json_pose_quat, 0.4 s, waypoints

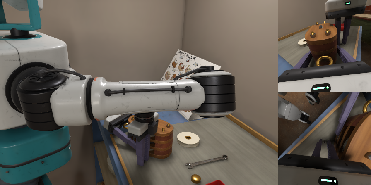R 367 -142 23, 0 0 -100, 94 35 0, 23. L 438 -59 34, 25 -92 -31, -96 -26 0, 98. Base. Camera -59 -652 552, 58 72 -38, 79 -62 1
{"right": {"position": [0.367, -0.142, 0.023], "rotation": [0.001, -0.570, -0.822, 0.001], "gripper": 0.023}, "left": {"position": [0.438, -0.059, 0.034], "rotation": [0.357, 0.644, -0.491, 0.466], "gripper": 0.098}, "base": [0.000, 0.000, 0.000]}

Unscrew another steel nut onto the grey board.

{"right": {"position": [0.366, -0.143, 0.072], "rotation": [0.001, -0.630, -0.776, 0.000]}, "left": {"rotation": [0.356, 0.643, -0.491, 0.467], "gripper": 0.088}}
